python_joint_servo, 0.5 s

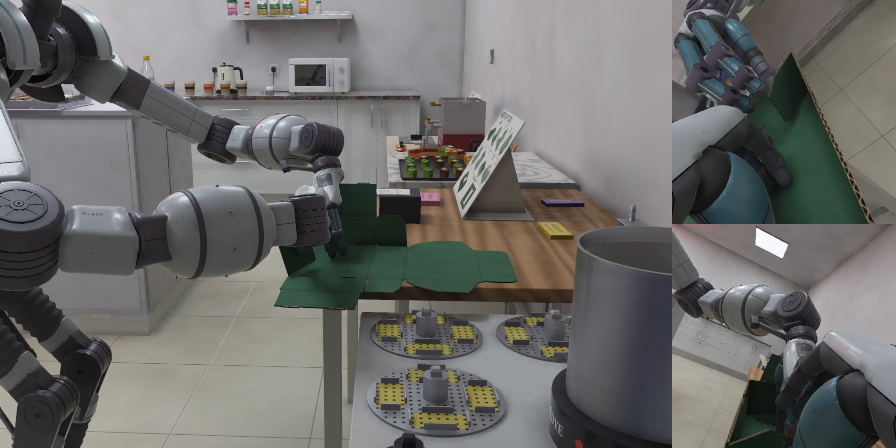R joints 70 47 -56 93 137 -51 -74, 670 -63 132, -8 67 -74, 17 74 65, 44, tips 20 26 154, 30 90 154, 6 90 155. L joints 77 39 -59 100 75 -60 -44, 721 48 75, 22 -1 -97, -6 100 -3, 43, tips 21 -26 153, 30 -90 154, 6 -90 154. Torso joints 427. Base. Camera 798 -1400 492, -5 97 -25, 100 5 -1
right.servo_j([1.230, 0.821, -0.983, 1.628, 2.390, -0.885, -1.289])
right.gripper.move(0.044)
right.move_thumb(0.020, 0.026, 0.154)
right.move_index(0.030, 0.090, 0.154)
right.move_middle(0.006, 0.090, 0.155)
left.servo_j([1.346, 0.675, -1.029, 1.738, 1.312, -1.041, -0.765])
left.gripper.move(0.043)
left.move_thumb(0.021, -0.026, 0.153)
left.move_index(0.030, -0.090, 0.154)
left.move_middle(0.006, -0.090, 0.154)
torso.move(0.427)
base.move(0.000, 0.000, 0.000)

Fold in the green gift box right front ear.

right.servo_j([1.210, 0.800, -0.997, 1.651, 2.371, -0.840, -1.248])
right.gripper.move(0.042)
right.move_thumb(0.021, 0.027, 0.153)
right.move_index(0.030, 0.090, 0.155)
left.servo_j([1.325, 0.671, -1.028, 1.713, 1.327, -1.015, -0.798])
left.gripper.move(0.044)
left.move_thumb(0.028, -0.027, 0.154)
left.move_index(0.030, -0.092, 0.155)
left.move_middle(0.006, -0.090, 0.155)
torso.move(0.426)
